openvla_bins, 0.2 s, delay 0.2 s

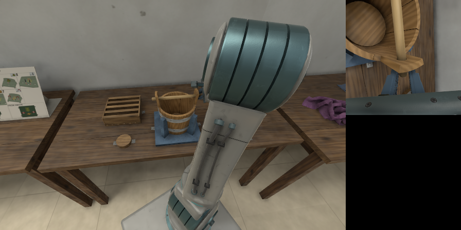R 139 -100 730, -21 13 97, -9 -99 11, 19. Base. Camera 678, 0 -70 -71

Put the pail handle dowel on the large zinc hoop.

135 127 123 128 128 128 69 128 128 128
